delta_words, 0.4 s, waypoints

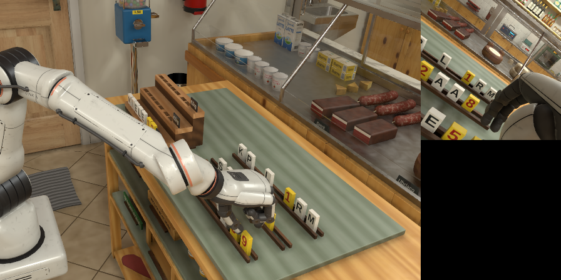R 128 675 784, 21 97 11, 86 -24 46, 24, tips 21 44 177, 33 89 178, 9 89 178, -14 57 94, -30 56 85. Base. Camera 784, 3 51 86, 100 -6 0

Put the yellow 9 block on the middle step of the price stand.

R right 4 down 7 near 6 tipaway 0 open 1t500501500i500499501m500501500r500500500l500500499 B500500500
